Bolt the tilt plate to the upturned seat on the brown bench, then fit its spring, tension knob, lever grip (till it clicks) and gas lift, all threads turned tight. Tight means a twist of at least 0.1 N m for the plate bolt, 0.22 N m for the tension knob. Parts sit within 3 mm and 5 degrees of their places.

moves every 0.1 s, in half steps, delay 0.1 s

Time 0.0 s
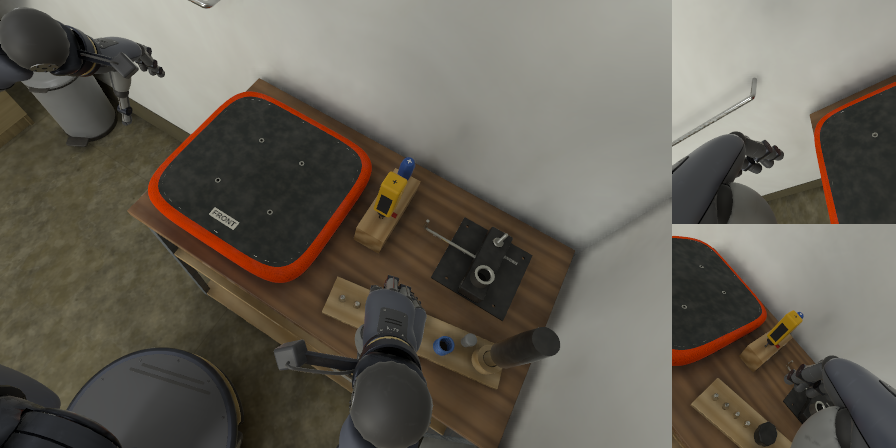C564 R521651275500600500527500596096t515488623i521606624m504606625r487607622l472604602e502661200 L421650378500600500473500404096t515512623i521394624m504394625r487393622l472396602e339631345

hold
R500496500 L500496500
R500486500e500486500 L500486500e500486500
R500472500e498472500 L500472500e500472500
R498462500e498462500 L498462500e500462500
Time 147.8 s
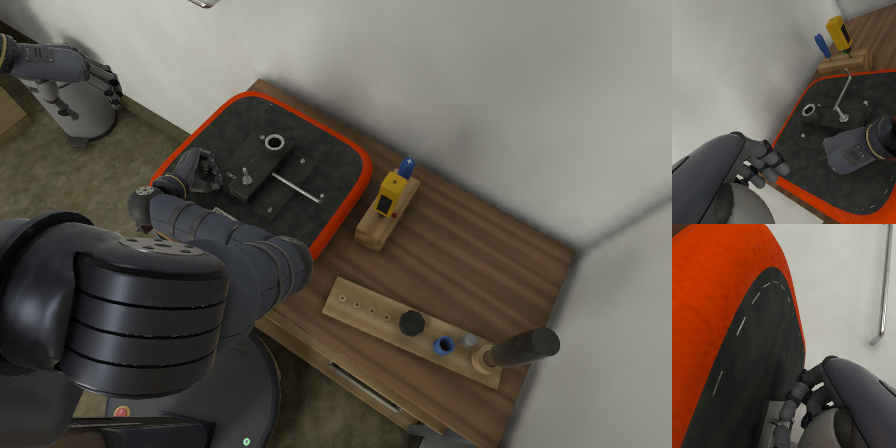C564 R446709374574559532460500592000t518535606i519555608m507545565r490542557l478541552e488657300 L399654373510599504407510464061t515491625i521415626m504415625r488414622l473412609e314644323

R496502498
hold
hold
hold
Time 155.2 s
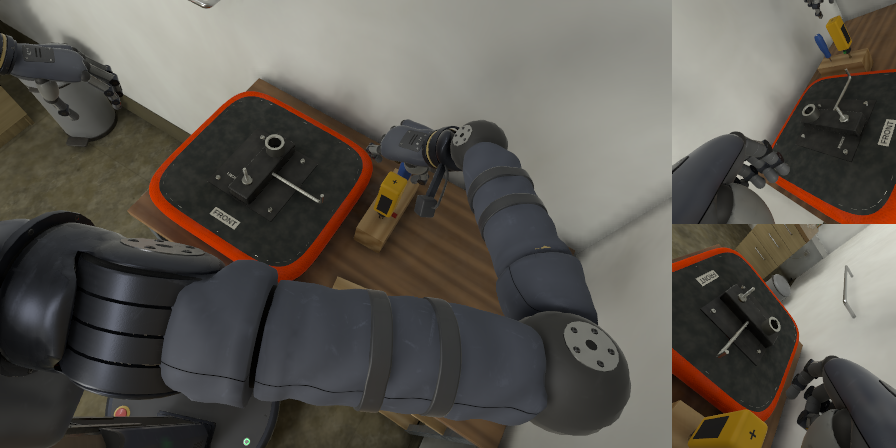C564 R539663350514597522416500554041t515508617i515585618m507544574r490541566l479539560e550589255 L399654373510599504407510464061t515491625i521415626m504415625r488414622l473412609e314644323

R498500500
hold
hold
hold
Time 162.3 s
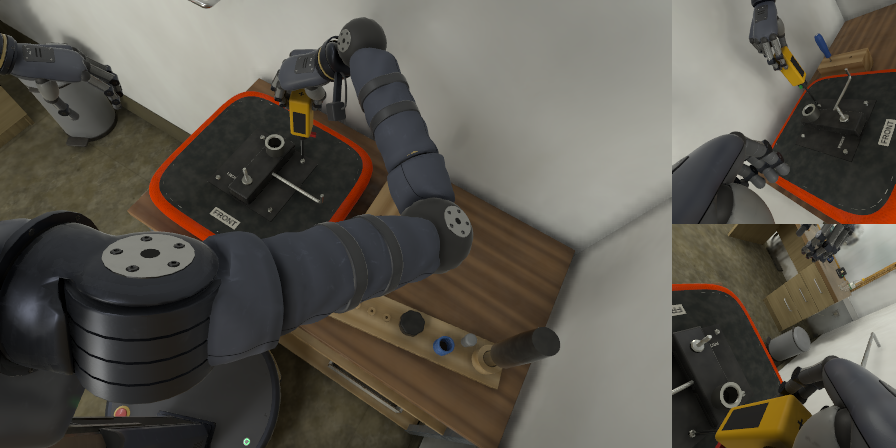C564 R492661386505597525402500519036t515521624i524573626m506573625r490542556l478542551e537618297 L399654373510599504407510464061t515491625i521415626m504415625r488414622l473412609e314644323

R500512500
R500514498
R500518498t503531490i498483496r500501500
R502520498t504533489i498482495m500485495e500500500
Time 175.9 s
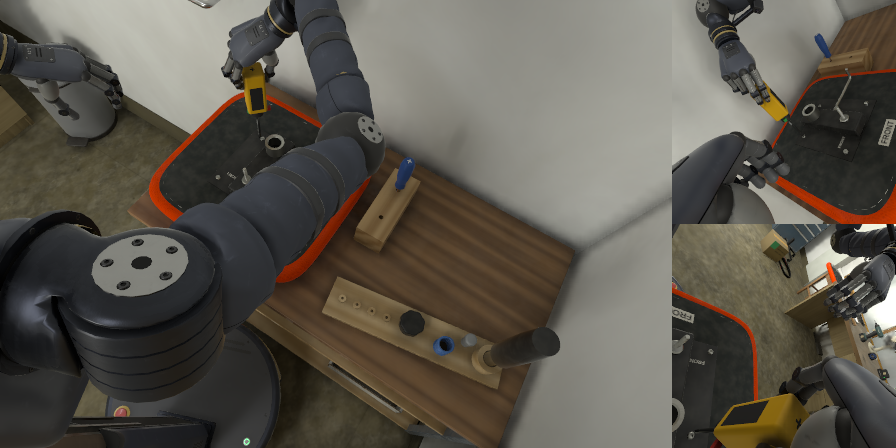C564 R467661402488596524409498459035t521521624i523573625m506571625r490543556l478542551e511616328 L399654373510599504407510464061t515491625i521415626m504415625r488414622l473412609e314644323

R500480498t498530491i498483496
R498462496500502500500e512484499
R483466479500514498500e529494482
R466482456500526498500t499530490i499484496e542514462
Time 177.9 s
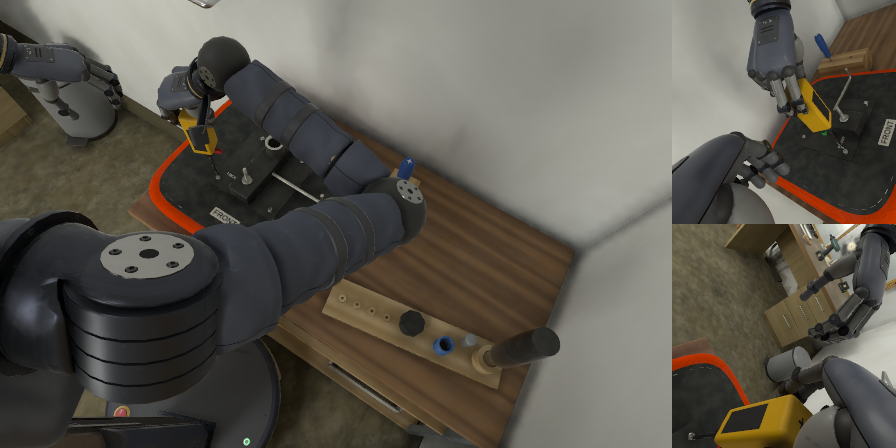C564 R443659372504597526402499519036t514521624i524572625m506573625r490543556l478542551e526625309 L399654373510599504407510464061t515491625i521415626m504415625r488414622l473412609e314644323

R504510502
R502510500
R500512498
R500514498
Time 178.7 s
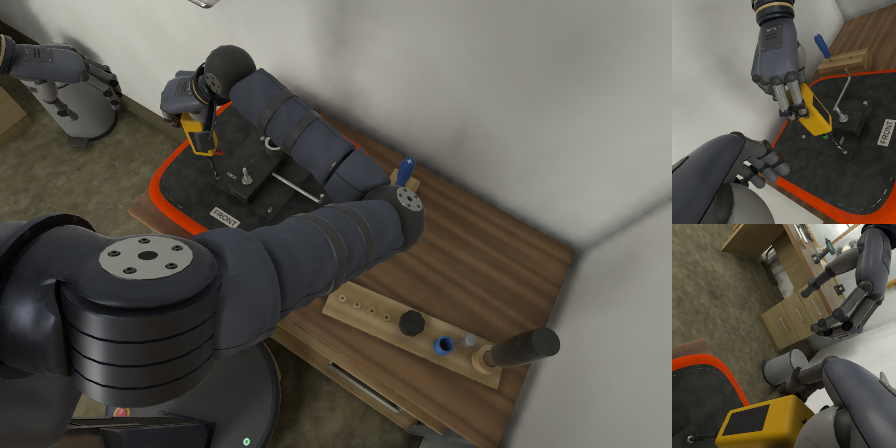C564 R443662372502596526402496519035t512522624i524572625m506573625r490543556l478542551e526627307 L399654372510599504407510464061t515491625i521415626m504415625r488414622l473412609e314644323

hold
R502522498
hold
hold
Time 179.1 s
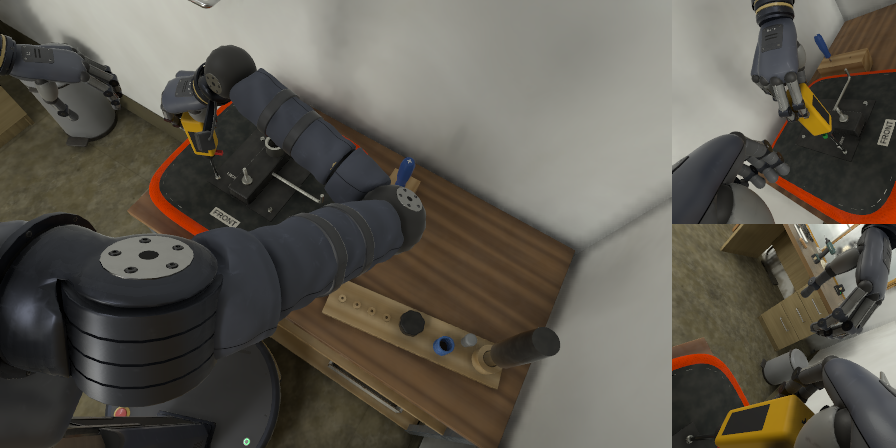C564 R443662372502596526402496519035t512522624i524572625m506573625r490543556l478542551e526627307 L399654372510599504407510464061t515491625i521415626m504415625r488414622l473412609e314644323

Rt506535487m500483494
hold
R504520498
R504520498t507536487i498482495
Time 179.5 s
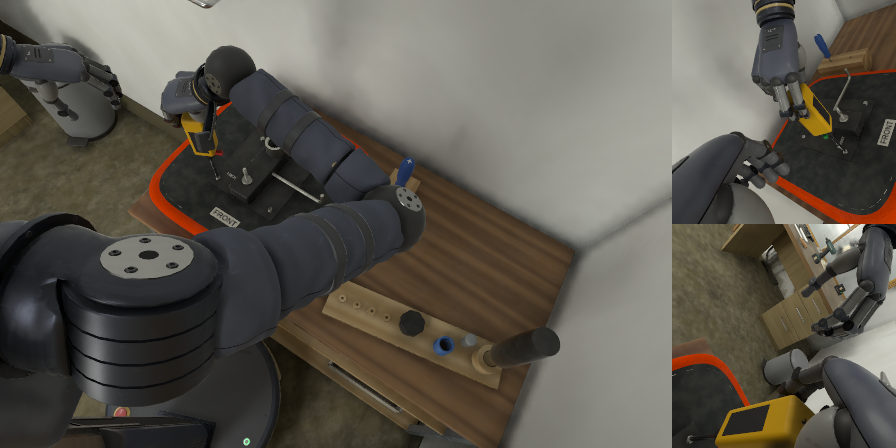C564 R443662372502597526402497519035t512522624i524571625m506573625r490543556l478542551e526627307 L399654372510599504407510464061t515491625i521415626m504415625r488414622l473412609e314644323

Rt507537487i498481495m499482494
hold
hold
hold
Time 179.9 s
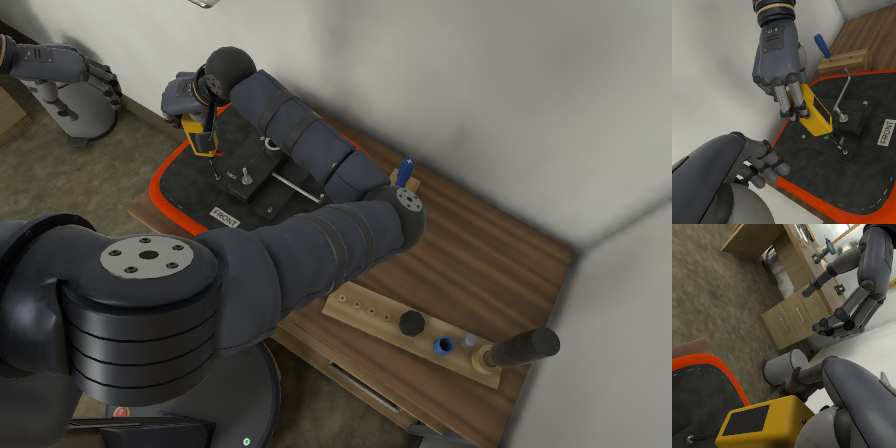C564 R443663372502597526402496519035t512522624i524571625m506573625r490543556l478542551e526627307 L399654372510599504407510464061t515491625i521415626m504415625r488414622l473412609e314644323

R502520498
hold
hold
hold
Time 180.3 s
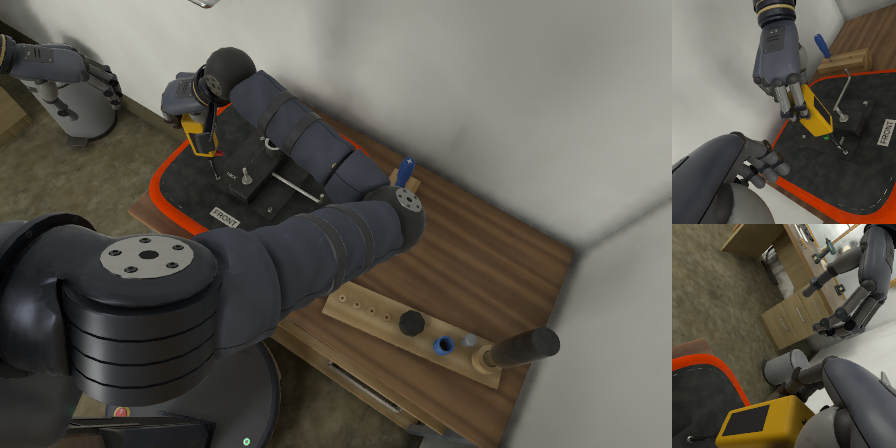C564 R443663372502597526402496519035t512522624i524571625m506573625r490543556l478542551e526627307 L399654372510599504407510464061t515491625i521415626m504415625r488414622l473412609e314644323

hold
R504518500
hold
R504518498
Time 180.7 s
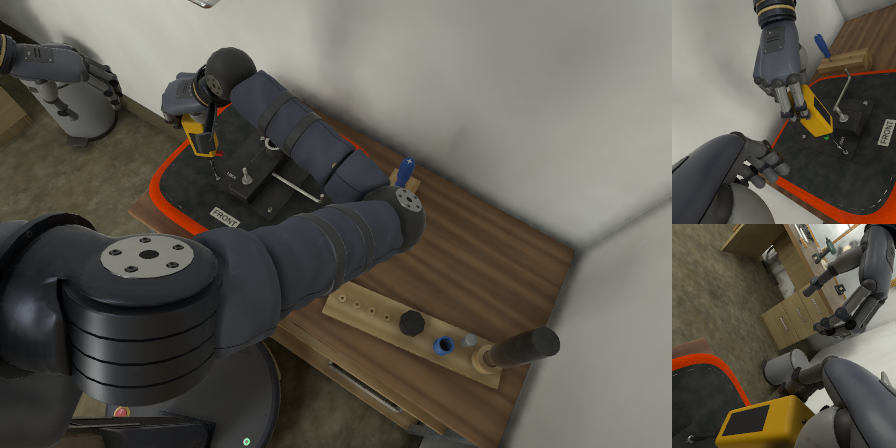C564 R443663372502597526402497519035t512522624i524571625m506573625r490543556l478542551e526627307 L399654372510599504407510464061t515491625i521415626m504415625r488414622l473412609e314644323

Rt508536487i498482495
hold
hold
R502518500
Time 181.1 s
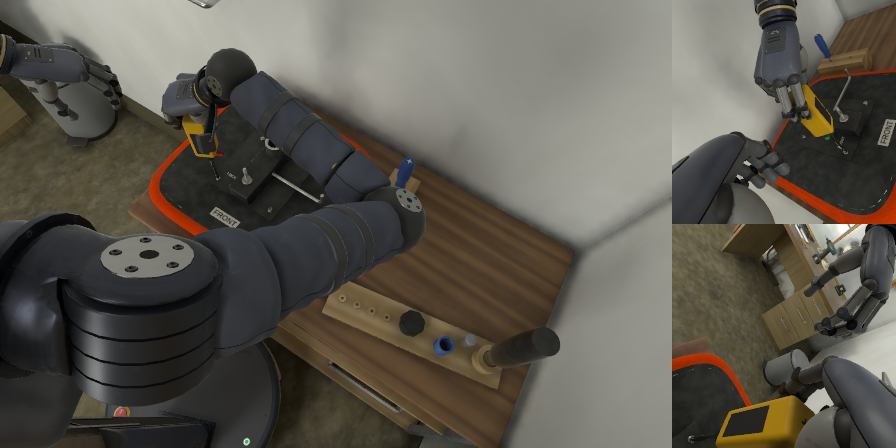C564 R443663372501597526402496518035t511522624i524571625m506573625r490543556l478542551e526627306 L399654372510599504407510464061t515491625i521415626m504415625r488414622l473412609e314644323

hold
hold
Rt514536488i498485496m499483494
Rt517535489i498488497m499484495
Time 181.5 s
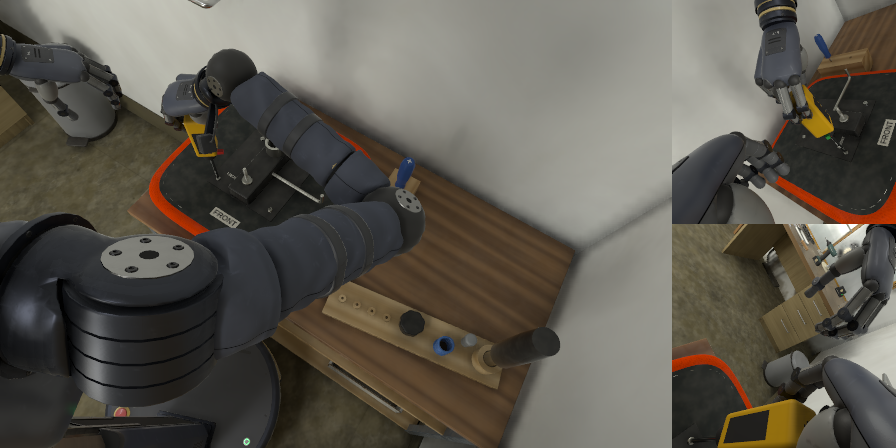C564 R443664372501597526402496518034t505521623i524568624m507573624r490543556l478542551e526627306 L399654372510599504407510464061t515491625i521415626m504415625r488414622l473412609e314644323

Rt520534490i498490498m498485496
Rt521533491i498492499m498486497
R504516500t522531491
Ri498493498m498487497
Rt523529492i498493498
Rm498488498
Rt523530491m498487497
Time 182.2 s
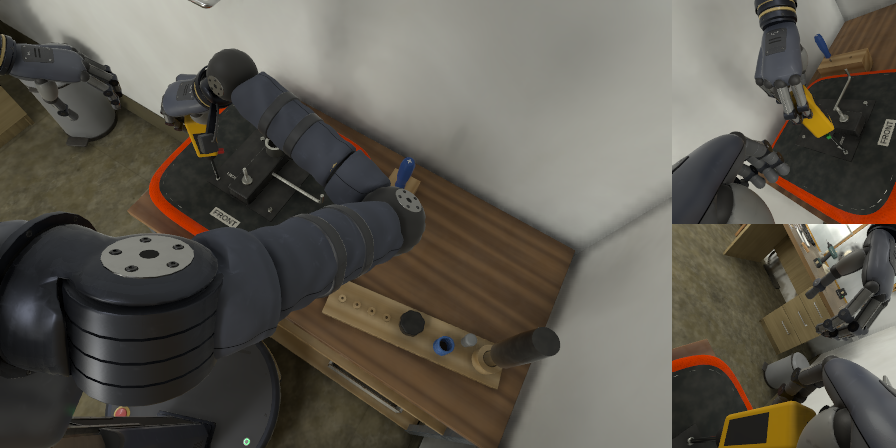C564 R443664372500597526401496517035t505520623i524568624m507573624r490543556l478542551e526627306 L399654372510599504407510464061t515491625i521415626m504415625r488414622l473412609e314644323

Rt524532490i498491498m498486497
Rt524533489
R506512500498502498500t524535488i498489498m498484496
R506502500498490498500
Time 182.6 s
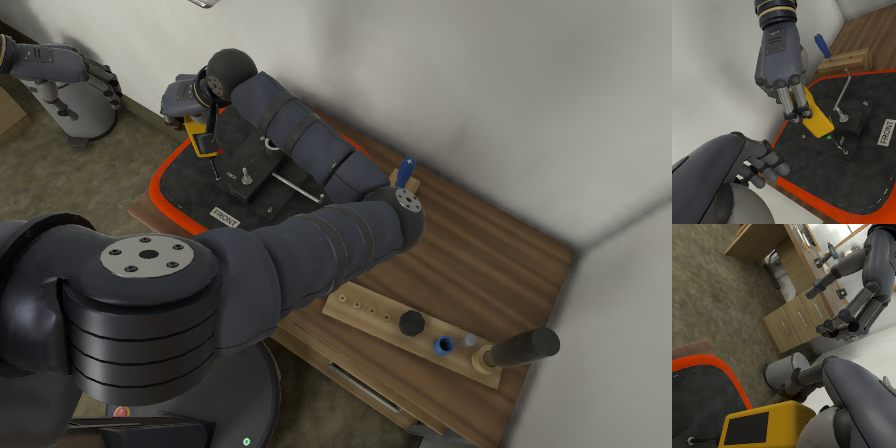C564 R443664372500596526401496515035t506520623i524568624m507573624r490543556l478542551e526627307 L399654372510599504407510464061t515491625i521415626m504415625r488414622l473412609e314644323

R506496500498478498500
R504492500498472498500t522534489
R504490498498468498500t519532490m498485496
R502490498500468500500t516530490m498486496
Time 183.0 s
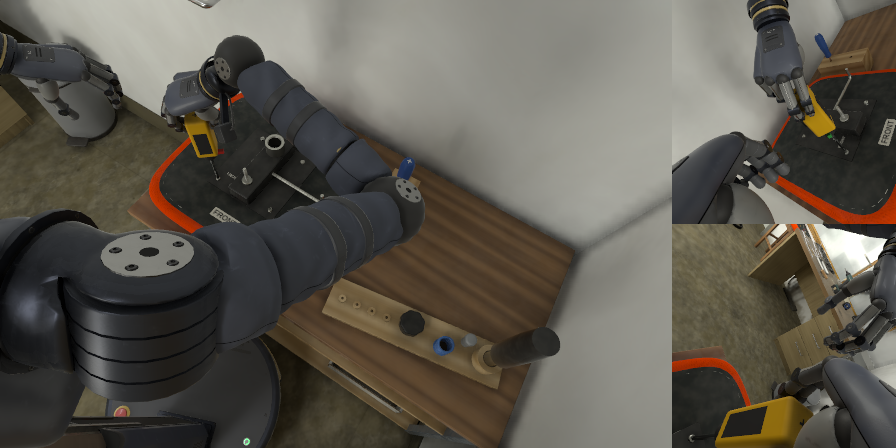C564 R444663372495597524400497492036t516521624i524571626m506573625r490543556l478542551e525625310 L399654373510599504407510464061t515491625i521415626m504415625r488414622l473412609e314644323

R500490498502468500500t512528491i498487496m498488496
R500490498500468500500t508526493m499490497
R500490498500470500500t505527492
R498490498500476500500t502531490i498483495m500489496
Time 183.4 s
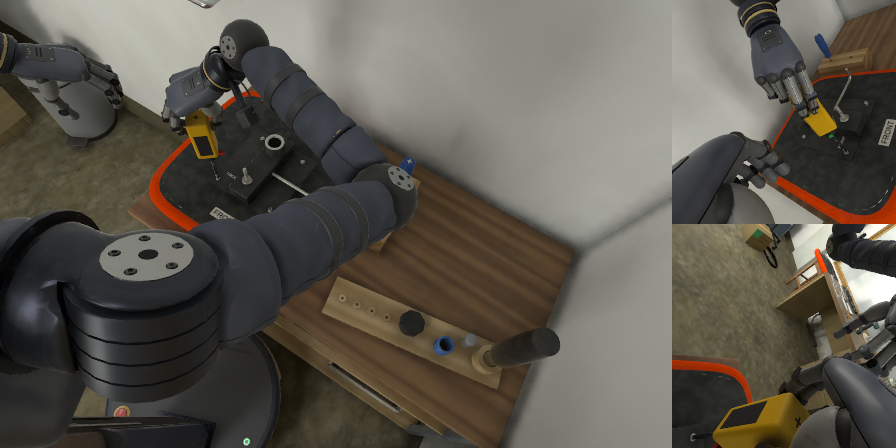C564 R444663372490597523405498469036t523521624i523573626m505571625r490543556l478542551e523624313 L399654373509599504407510464061t515491625i521415626m504415625r488414622l473412609e314644323

R498490498500484502500t499531490i498481495m500488496
Rt497535487i499478494m500486495
Rt497537486
Rt496537487
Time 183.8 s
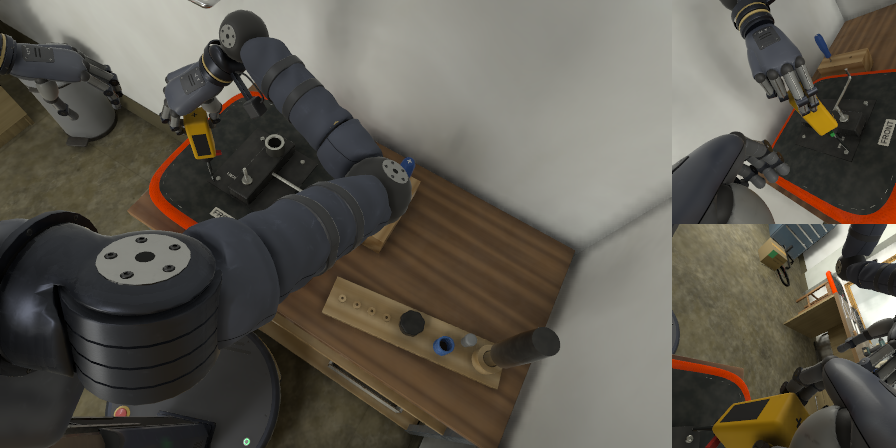C564 R443661372487597522409497459035t524522624i523573625m505571625r490543556l478542551e521623315 L399654373510599504407510464061t515491625i521415626m504415625r488414622l473412609e314644323

Rt496536487
Rt496535487i498479494
Rt496533489i498481495m500487495
R502500498t497531490i499482496m500487496
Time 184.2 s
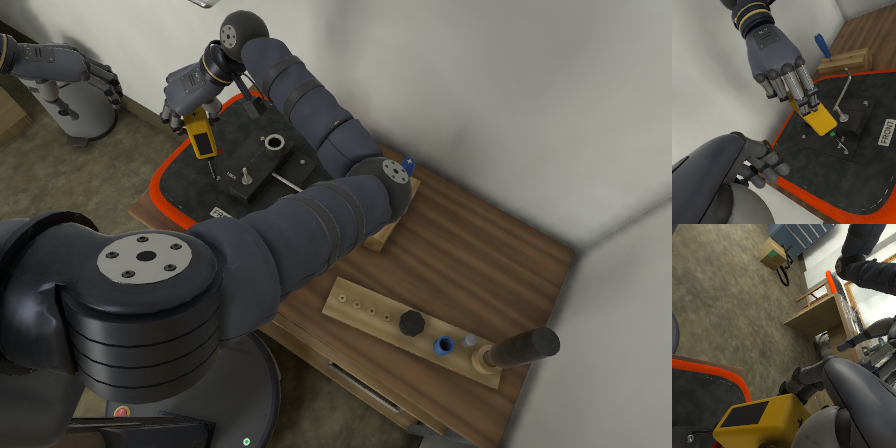C564 R443661372487597522408497460035t519522624i523573625m505572625r490543556l478542551e521624315 L399654373510599504407510464061t515491625i521415626m504415625r488414622l473412609e314644323

Rt497529491i499483496m500487496
R500500500t498528491
Rt499527491i498485496m500487495
Rt500526493i499486497m500488496
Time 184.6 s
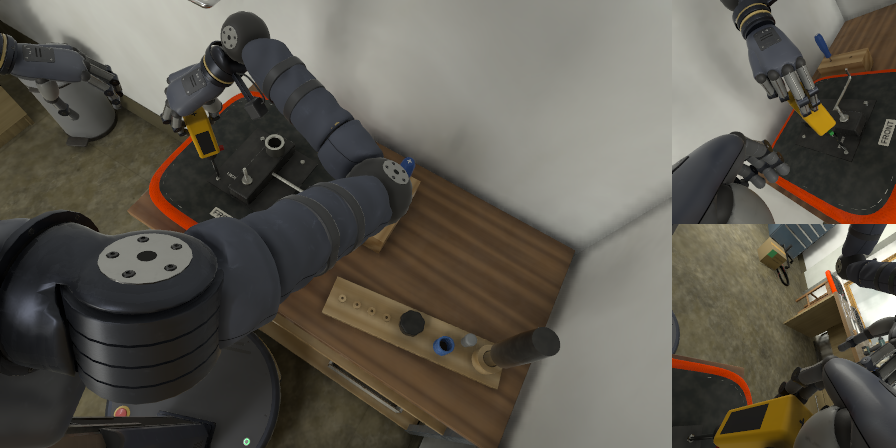C564 R444662372487597522408497460036t514521624i524572626m505573626r490543556l478542551e521624315 L399654373510599504407510464061t515491625i521415626m504415625r488414622l473412609e314644323

R500496498
R500480496500500498500t502530491i499485496m500486495
R502460492
R502464464500512500500t503530491i498486496e529484480
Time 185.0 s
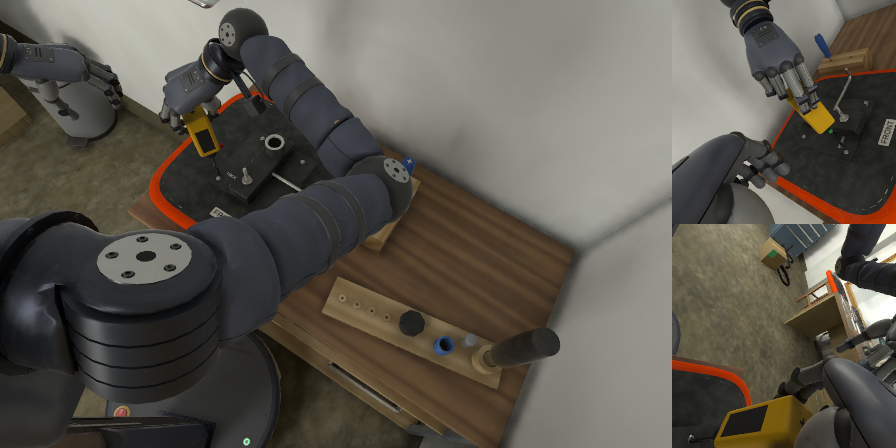C564 R444659372488597522408498460036t513521624i524571626m506573625r490543556l478542551e521623315 L399654373510599504407510464061t515491625i521415626m504415625r488414622l473412609e314644323

R504482428500524500500e551492447
R513496409500530500500t503531490i498485496
R525496410502534500500
R544498425502534500500t504532490m499485495
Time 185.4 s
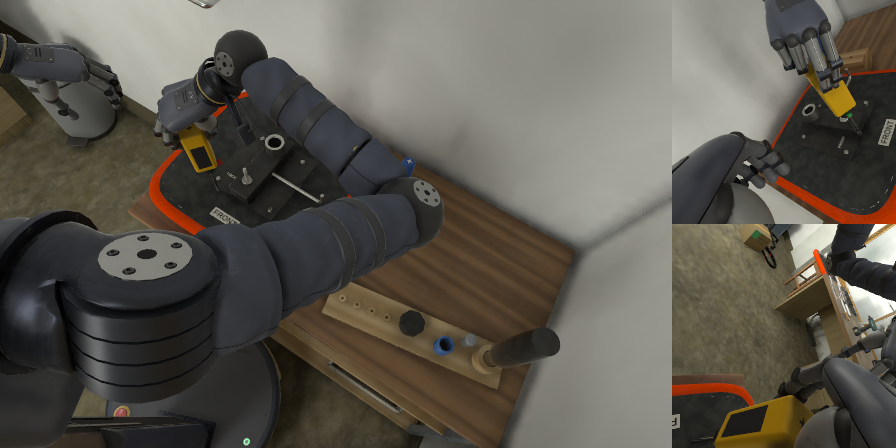C564 R447656354493597525402498481036t512521624i524571625m506573625r490543556l478542551e533620301 L399654373510599504407510464061t515491625i521415626m504415625r488414622l473412609e314644323

R563498444500534498500
R577500474498534498500
R584500499500532500500
R577502514500528500500
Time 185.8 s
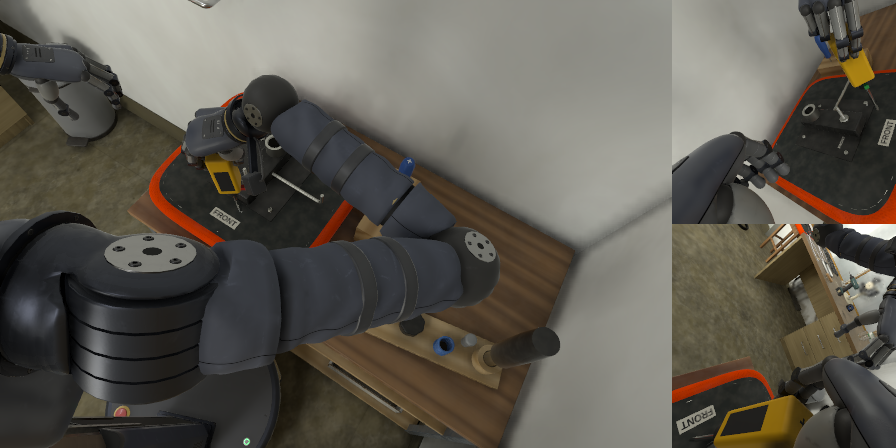C564 R463656348500597526400499507036t513521624i524571625m506573625r490543556l478542551e544613282 L399654373510599504407510464061t515491625i521415626m504415625r488414622l473412609e314644323

R565504520500524498500
R543512518500516498500
R523520509500508498500
R506516502
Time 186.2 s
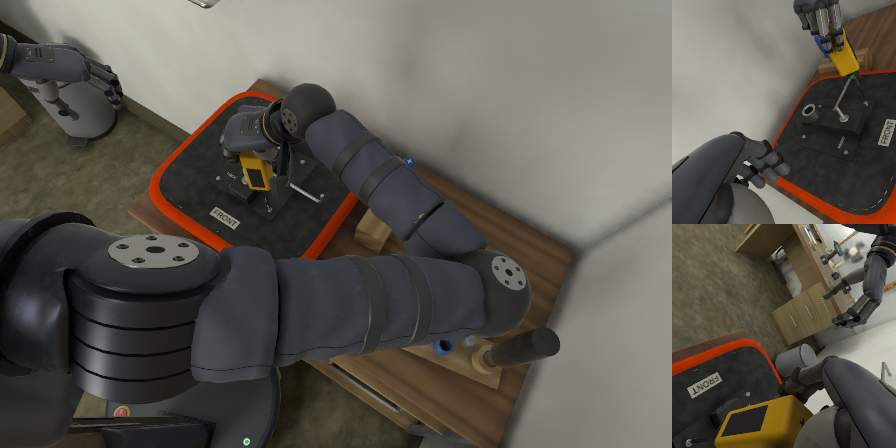C564 R474659351505597525402500519036t513521624i524571625m506573625r490543556l478542551e546610276 L399654373510599504407510464061t515491625i521415626m504415625r488414622l473412609e314644323

hold
hold
hold
hold
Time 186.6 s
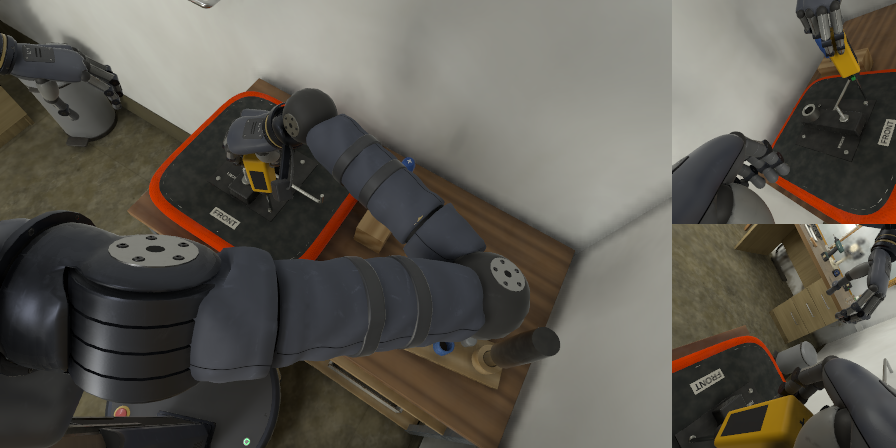C564 R474660351505597525402500519036t513521624i524571625m506573625r490543556l478542551e546610276 L399654373510599504407510464061t515491625i521415626m504415625r488414622l473412609e314644323

hold
R500496500
hold
hold
R498498500
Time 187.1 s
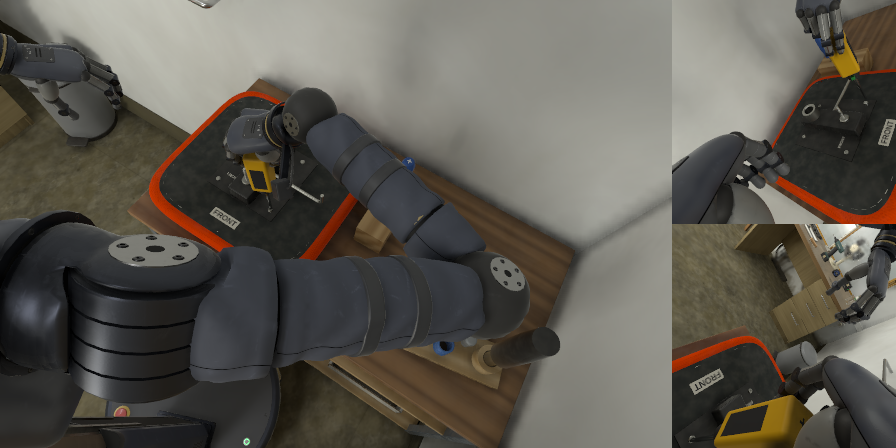C564 R474660351505597525402500519036t513521624i524571625m506573625r490543556l478542551e546610276 L399654373510599504407510464061t515491625i521415626m504415625r488414622l473412609e314644323

hold
hold
R502498500500500502500
R506500502502500506500
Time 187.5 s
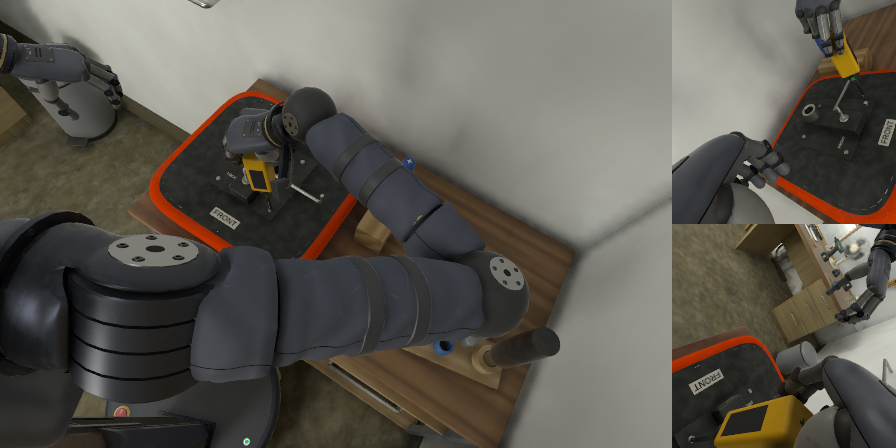C564 R474660351505597525402500519036t513521624i524571625m505573625r490543556l478542551e546610276 L399654373510599504407510464061t515491625i521415626m504415625r488414622l473412609e314644323

R508502502502500506500
R508504502502500506500
R504506502t502531490
R500508500
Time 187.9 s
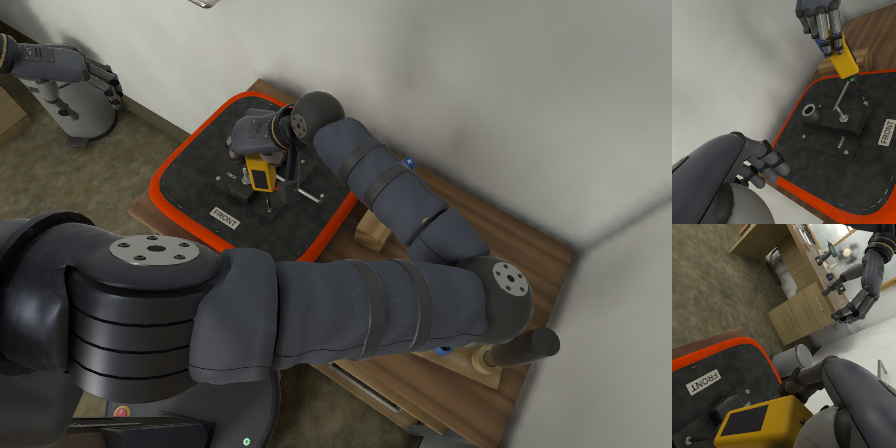C564 R475660352501596527402495519036t513521624i524571625m506573625r490543556l478542551e547610275 L399654373510599504407510464061t515491625i521415626m504415625r488414622l473412609e314644323

R498510500
R500514498
R500518498
R502520498498500500500t505532490
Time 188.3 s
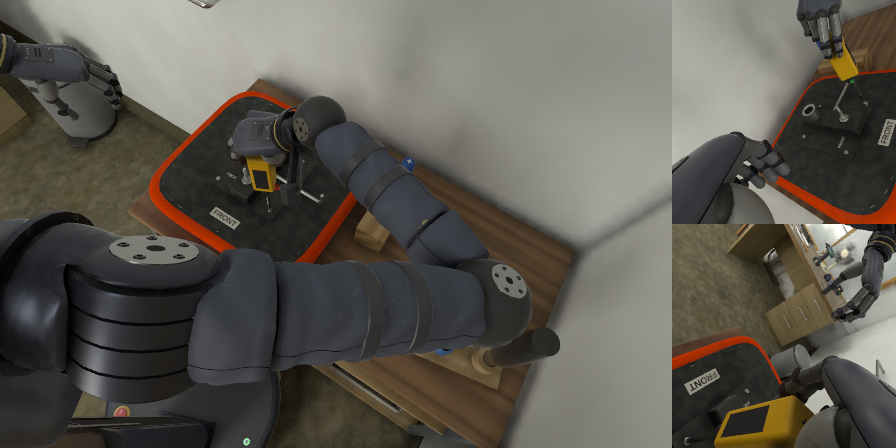C564 R475662352500596528402494519036t510521624i524571625m505573625r490543556l478542551e546610274 L399654373510599504407510464061t515491625i521415626m504415625r488414622l473412609e314644323

R504522498t507533490i498485496m500484495
Rt509534489i498484496m500483494
hold
Rt510535488
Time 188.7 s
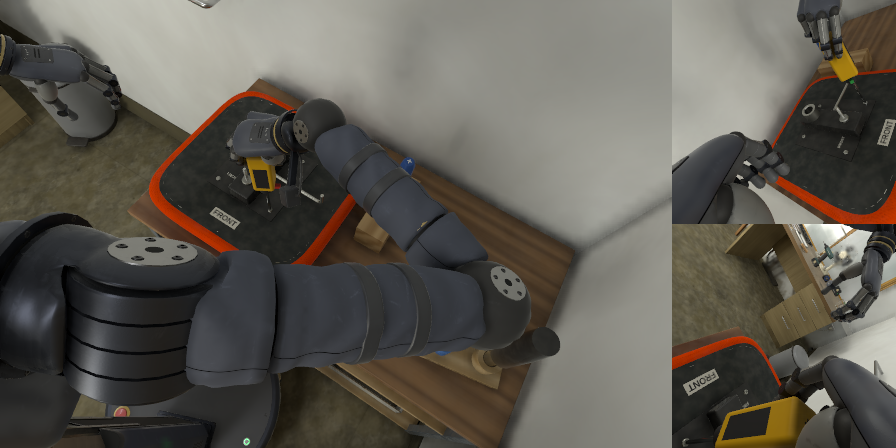C564 R474662352500596528402494519035t508521624i523570625m506573625r490543556l478542551e546611274 L399654372510599504407510464061t515491625i521415626m504415625r488414622l473412609e314644323

Ri498483495
Rt509536487m500482494
R504520498
hold
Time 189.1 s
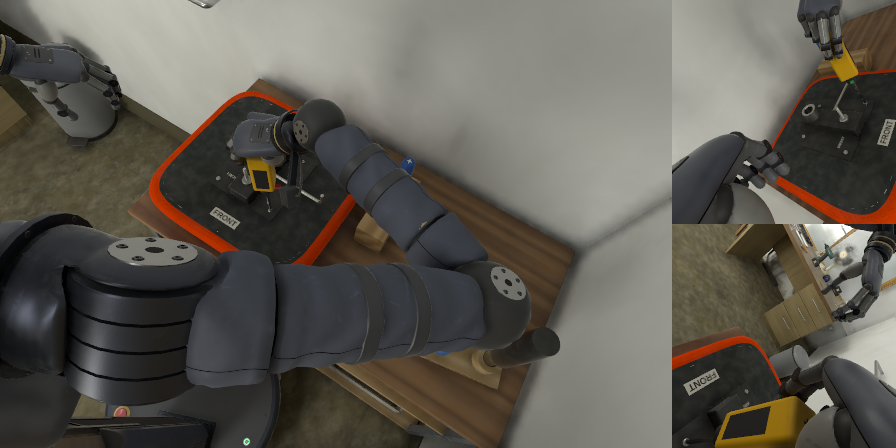C564 R475662352500596528402494519035t509522624i523570625m506573625r490543556l478542551e546611274 L399654372510599504407510464061t515491625i521415626m504415625r488414622l473412609e314644323

R502520498t509538487i498482495m499481494
hold
Rt509537487
Rt509536487i499483495m500482494
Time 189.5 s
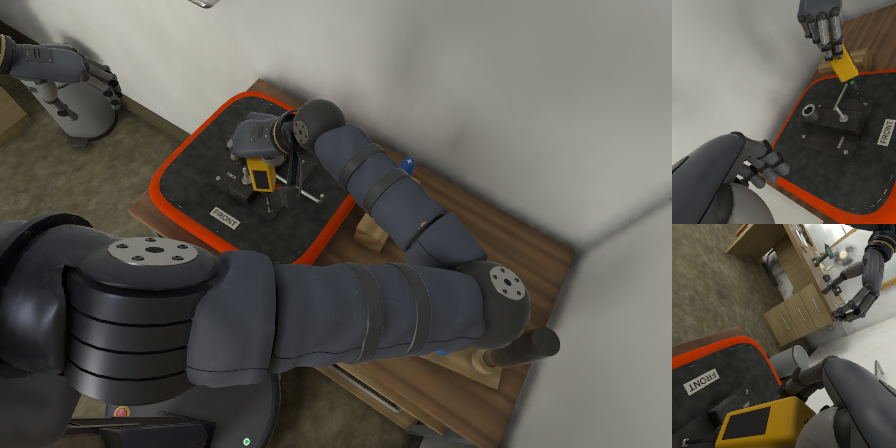C564 R474663352500596528402494519035t509522624i523570625m506573625r490543556l478542551e546611274 L399654372510599504407510464061t515491625i521415626m504415625r488414622l473412609e314644323

hold
Rt509535488m500483494
hold
R504520498t509534489i498484496m499483495
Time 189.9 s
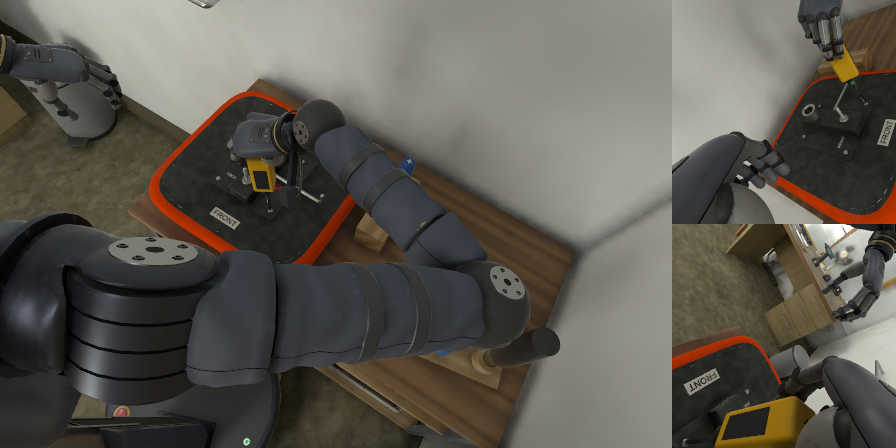C564 R474663352500596528402494519035t509521624i524570625m507573625r490543556l478542551e546611274 L399654372510599504407510464061t515491625i521415626m504415625r488414622l473412609e314644323

hold
hold
hold
hold
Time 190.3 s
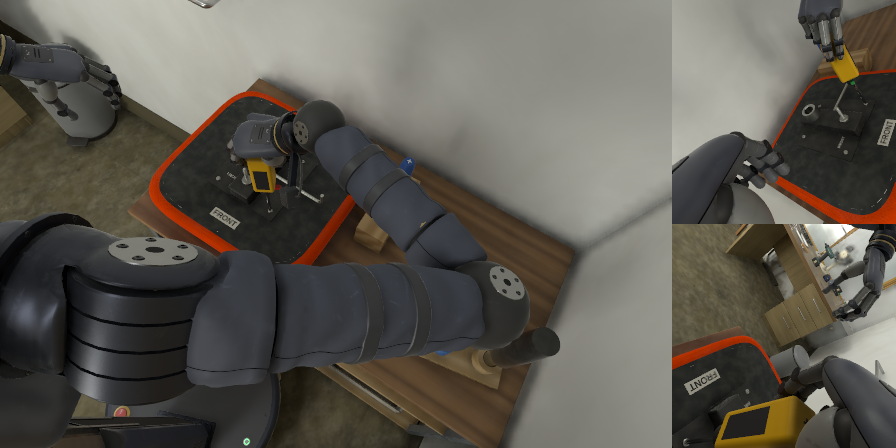C564 R474663352500596528402494519035t509521624i524570625m507574625r490543556l478542551e546611274 L399654372510599504407510464061t515491625i521415626m504415625r488414622l473412609e314644323

hold
hold
R502518496
Rt508533490i497485496
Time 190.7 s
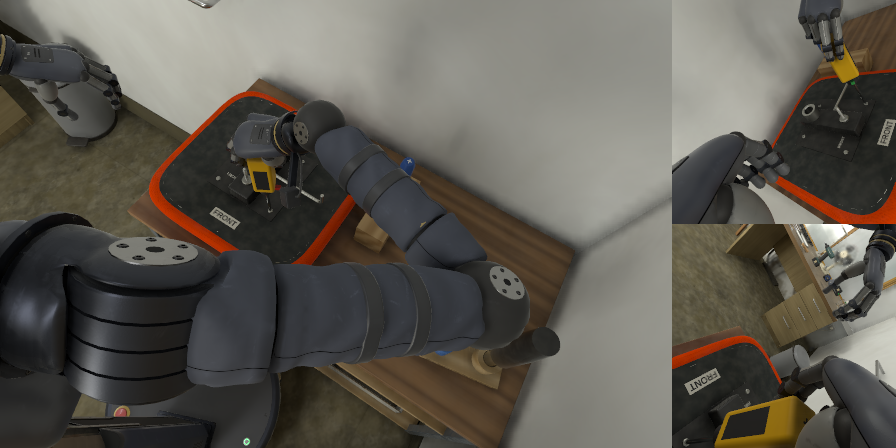C564 R475663352500596528402494519035t509521624i524570625m507574625r490543556l478542551e546611274 L399654372510599504407510464061t515491625i521415626m504415625r488414622l473412609e314644323

R504518498
hold
hold
Rt509534489i499484496
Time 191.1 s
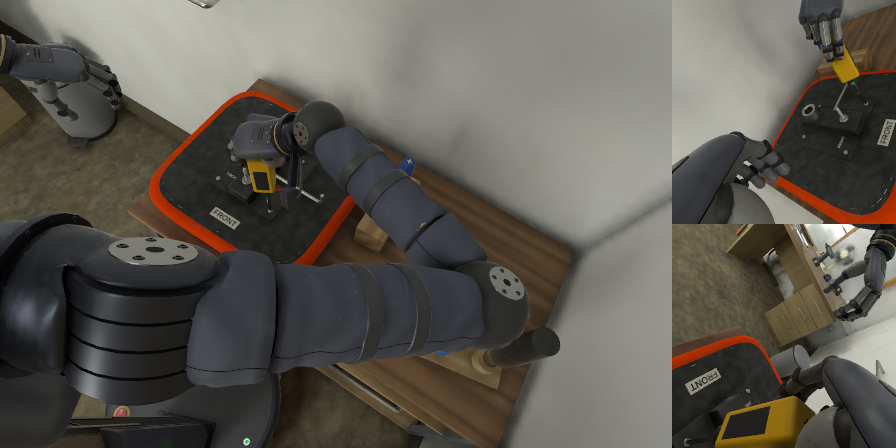C564 R475664352500596528402494519035t509521624i523570625m506573625r490543556l478542551e546611274 L399654372510599504407510464061t515491625i521415626m504415625r488414622l473412609e314644323

R502516498
Rt517535489i499490497
Rt520533491i498493499m498486497
R504516500t520532492i498494499m498487497
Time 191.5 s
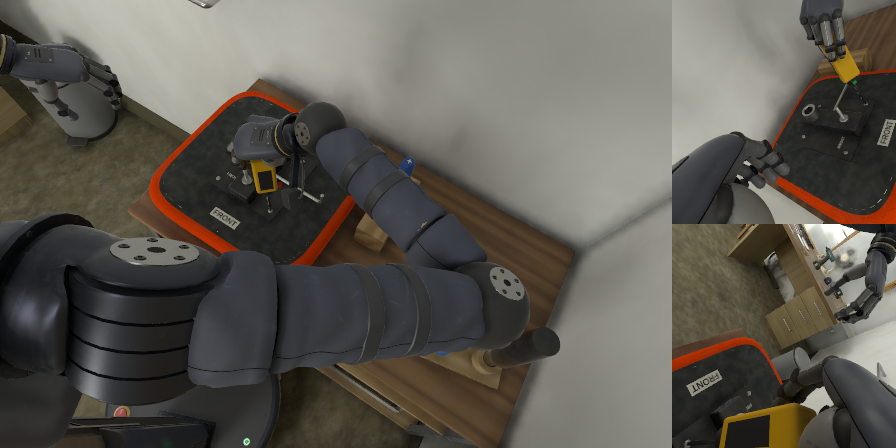C564 R474664352498596528402493518034t501520623i524566624m508573624r490543556l478542551e546611274 L399654372510599504407510464061t515491625i521415626m504415625r488414622l473412609e314644323

R504516500t521530492
Rt521529493i499494499
Rt522528493m498488497
Rt522528493
Rt523528493i498494499m498488498
Rt523530492m498487497
hold
R506508500496494498500t524531491i498493498
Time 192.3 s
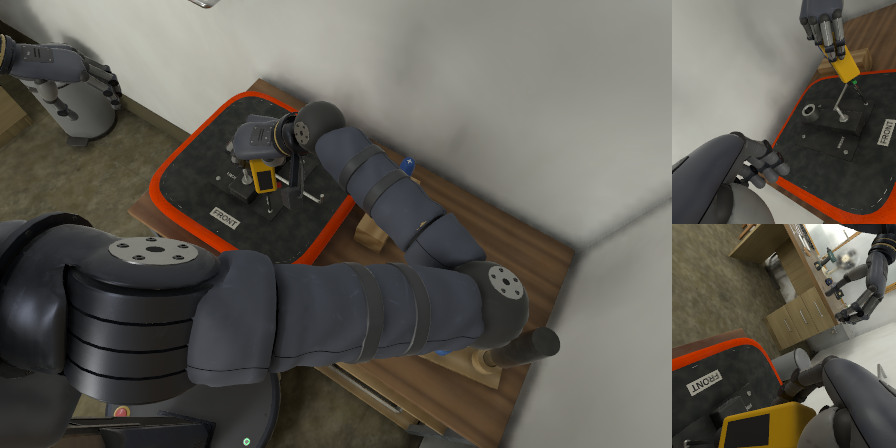C564 R474664352499596528402494517035t503520623i523567624m508573624r490543556l478542551e546611274 L399654372510599504407510464061t515491625i521415626m504415625r488414622l473412609e314644323

R506498500496482498500
R504494500498474498500
R504492498500470498500t521532490i498489497m498485496
R502490498500468500500t518534489i498487497m498484496
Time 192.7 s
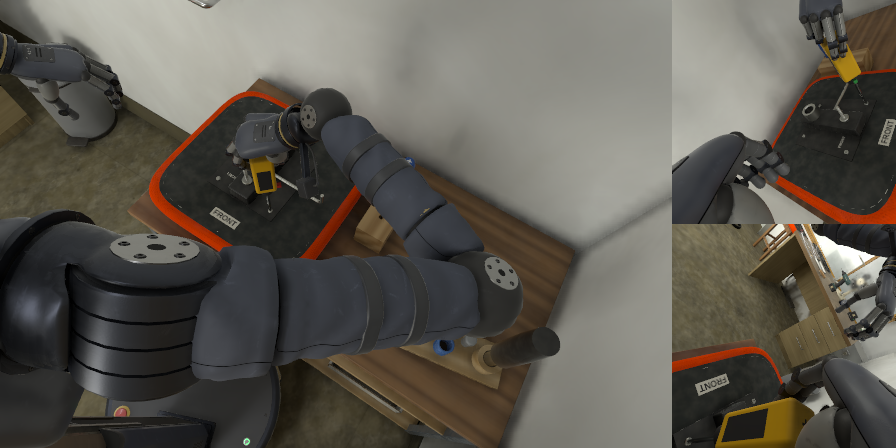C564 R475663352495596526400495499036t511521624i523570625m507574624r490543556l478542551e546612277 L399654373510599504407510463061t515491625i521415626m504415625r488414622l473412609e314644323

R500490498500466500500t514534488i498484496m498483495
R500492498500466500500t511534488e493502526
R500492498500468502500t507532489m499485495
R500492500500474502500t504530490m499487495
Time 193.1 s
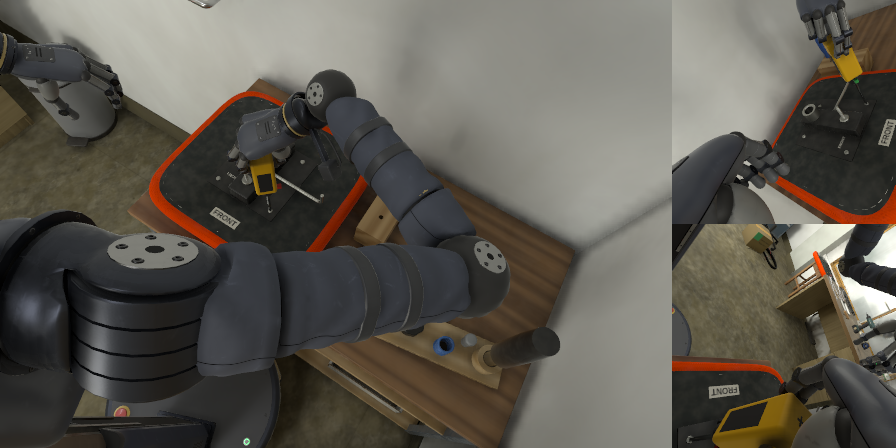C564 R475663352488596524404495472036t520521624i523572626m505572625r490543556l478542551e544614283 L399654373509599504407510464061t515491625i521415626m504415625r488414622l473412609e314644323

R500490498500480502500t500530491m500488496
R498494496500488500500t498529491
R500498500498496500500t497531490
Rt496531490i499482495
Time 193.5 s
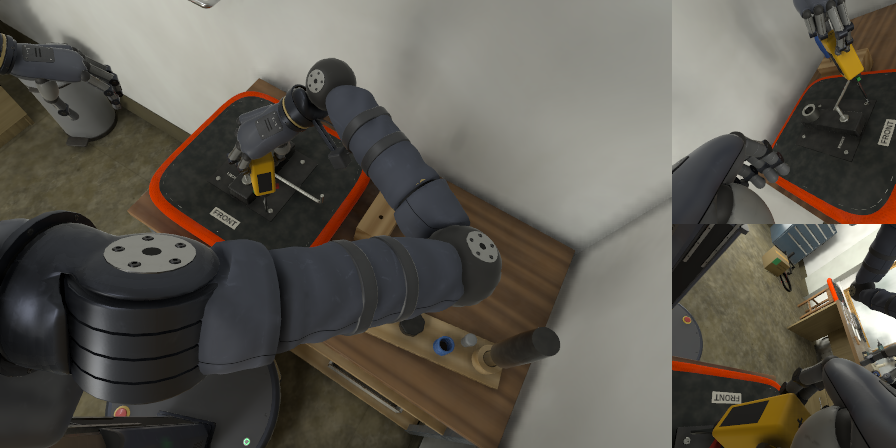C564 R475662352485596522409495460036t520521624i523573626m506572625r490543556l478542551e542615287 L399654373510599504407510464061t515491625i521415626m504415625r488414622l473412609e314644323

hold
Rt497530490
hold
R500500498t499530490i499484495m500486495
